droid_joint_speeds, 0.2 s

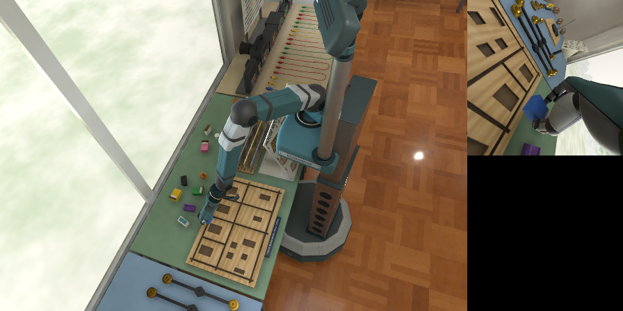R joints -63 61 102 -26 -37, 337 521 889, 41 1 -91, -2 100 0, 20, tips 15 23 124, 15 72 125, 6 45 63. Torso joints 797. Base. Camera -209 873 2203, 37 -44 -82, -86 -50 -12

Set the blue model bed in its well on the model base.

[-0.34, 0.46, -0.84, 0.40, 0.01, 0.95, 0.000, 0.000, 0.000, 0.000, 0.000, 0.000, 0.000, 0.000, 0.000, 0.000, 0.000, 0.000, 0.00]
